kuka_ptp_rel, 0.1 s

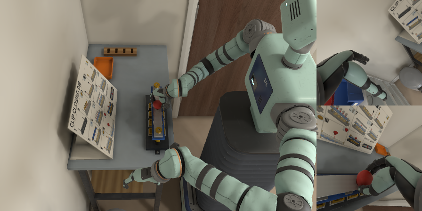R joints 28 19 -40 109 56 -150 145, 427 -141 151, 0 1 -100, 73 -68 -1, 36, tips 12 14 104, 20 63 105, 5 63 105. L joints 86 86 -90 112 83 -58 73, 498 322 323, 0 0 -100, -100 0 0, 81, tips 13 10 103, 18 -89 104, 3 -90 105. Torso joints 368. Base. Camera 504 681 1195, -6 -61 -79, -100 3 5

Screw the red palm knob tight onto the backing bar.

R: GRIP(21.3)
R: SET_thumb({thumb_x 0.1, thumb_y -4.0, thumb_z 1.7})
R: SET_index({index_x 0.3, index_y 2.3, index_z 0.8})
R: SET_middle({middle_x 0.1, middle_y 2.4, middle_z 0.7})
